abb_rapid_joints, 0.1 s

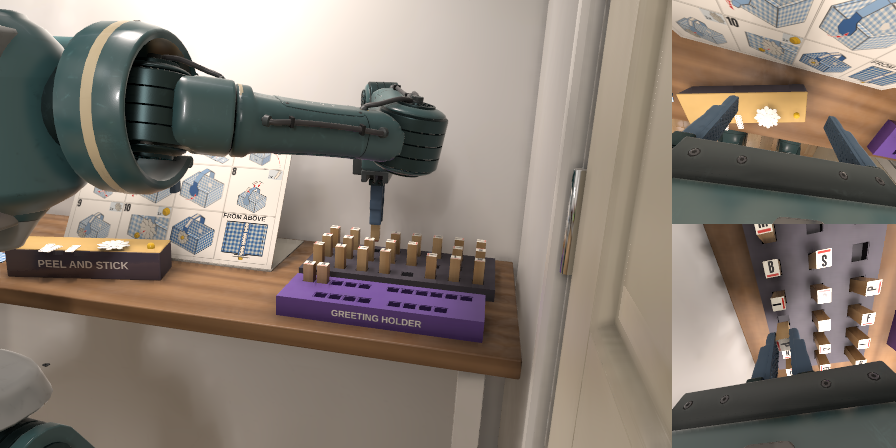R joints 77 59 -71 80 82 -95 107, 512 -403 85, 1 0 -100, -100 -5 -1, 15. L joints 99 12 -89 105 -80 90 -87, 356 -26 148, -1 0 -100, 0 -100 0, 110. Torso joints 343. Base. Camera -530 -570 353, 94 22 -26, 23 -97 3
T_ROB_R: MoveAbsJ [76.8,59.2,-71.3,80.4,82.1,-95.4,107.1], vmax, fine, tool0;
T_ROB_R: g_MoveTo 15.0;
T_ROB_L: MoveAbsJ [99.4,12.2,-88.8,104.9,-79.7,90.5,-87.2], vmax, fine, tool0;
T_ROB_L: g_MoveTo 110.0;
Set_torso [343.4];
Set_base [0.0,0.0,0.0];

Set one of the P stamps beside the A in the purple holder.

T_ROB_R: MoveAbsJ [79.1,60.6,-70.1,83.3,83.2,-99.4,96.6], vmax, fine, tool0;
T_ROB_R: g_MoveTo 0.0;
